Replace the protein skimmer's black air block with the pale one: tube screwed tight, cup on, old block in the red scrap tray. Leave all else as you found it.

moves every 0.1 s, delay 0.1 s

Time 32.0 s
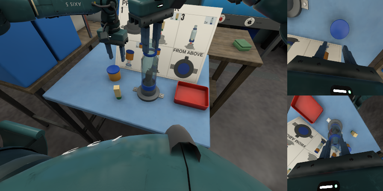C551 R509551338500600500428500430029e569515299 L472583372500600499405500531050e419519321 E514551

hold
hold
R501499501500500500511
hold
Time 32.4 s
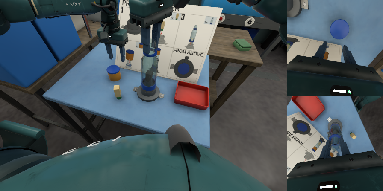C551 R509551338500600500431500427029e569515299 L472583372500600499405500531050e419519321 E514551

hold
hold
R500500500500505500500
R500500500500525500500
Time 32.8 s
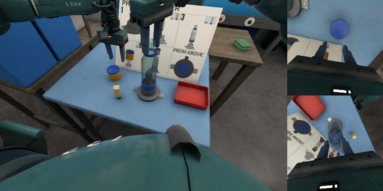C551 R509551338500600500431500428040e569515299 L472583372500600499405500531050e419519321 E514551

R500500500500546500500e499487497
R499500500500556500500e501482494
R500500500500558500500 L500500500
R500500500500558500500
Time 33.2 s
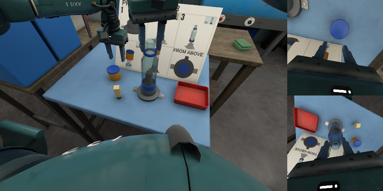C551 R509551338500600500401500483040e569511297 L472583372500600499405500531050e419519321 E514551

R500500500500557500500
R500500500500558500500
R500500500500558501500
R500500500500558500500e499490496
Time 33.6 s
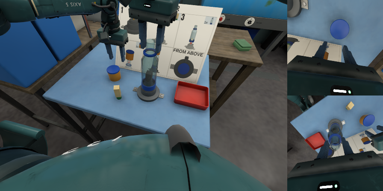C551 R509551338500600500421500562040e569508296 L472583372500600499405500531050e419519321 E514551

R500500500500557500500
R499500500500557500500
R500500500500558500500
R500500500500558500500
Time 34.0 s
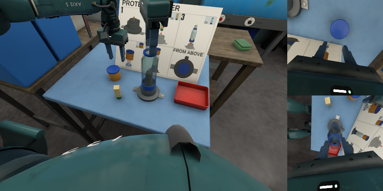C551 R509551338500600500493500600040e569505295 L472583372500600499405500531050e419519321 E514551

R500500500500558500500
R500500499500558500500
R500500500500552500500
R500500500500532500500
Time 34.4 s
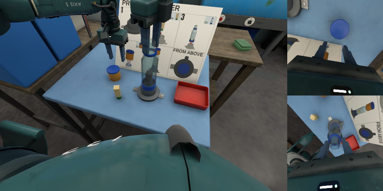C551 R509551338500600500569500573040e569501293 L472583372500600499405500531050e419519321 E514551

R500500500500512500500
hold
R500500500500500500477
hold
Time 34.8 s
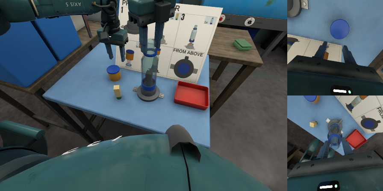C551 R509551338500600500581500558035e568500293 L472583372500600499405500531050e419519321 E514551

hold
hold
R501500501501494500500e499497499
R501500501501475500500
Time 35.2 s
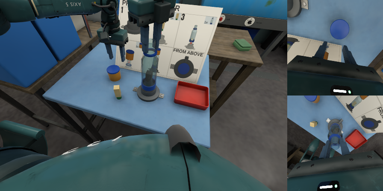C551 R509551338500600500581500559029e568500293 L472583372500600499405500531050e419519321 E514551

R501499501500456500500
R501499501500447500500
R501499501501445500500
R501499501500444500500
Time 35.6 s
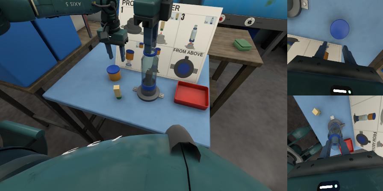C551 R509551338500600500532500595029e569502294 L472583372500600499405500531050e419519321 E514551

R501499501500444500500
R501499501500444500500
R501499501500444500500
R501499501500444500500e500504502
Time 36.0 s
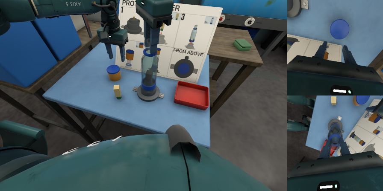C551 R509551338500600500445500584029e569507296 L472583372500600499405500531050e419519321 E514551

R501499501500445500500
R501499501500444500500
R501499501500445500500
R501499501500444500500
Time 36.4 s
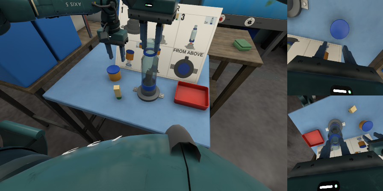C551 R509551338500600500404500529029e569508296 L472583372500600499405500531050e419519321 E514551

R501499501500444500500
R501499501500444500500
R501499501500450500500
R501498501500469500500
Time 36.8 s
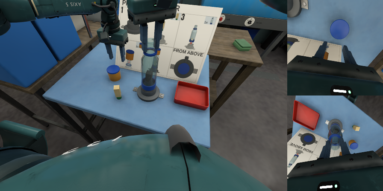C551 R509550338500600500413500451029e569511298 L472583372500600499405500531050e419519321 E514551

R501497500
hold
hold
hold
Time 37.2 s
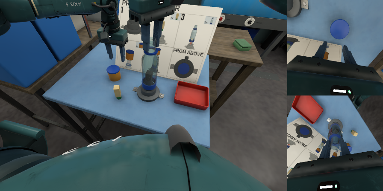C551 R509550338500600500423500437029e569512298 L472583372500600499405500531050e419519321 E514551

R499498500
R500490500
R500479499
R500464499
R500452499 L501499499
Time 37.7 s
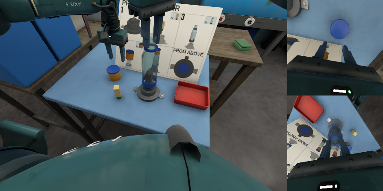C551 R509546338500600500422500437029e568510297 L472583372500600499405500531050e419519321 E514551

R502451500499501500500e484468486 L506496494
R507458501500504500500e489470486 L513491487
R522475505500511500500e505483491 L524483477
R538489510500518500500 L532477469
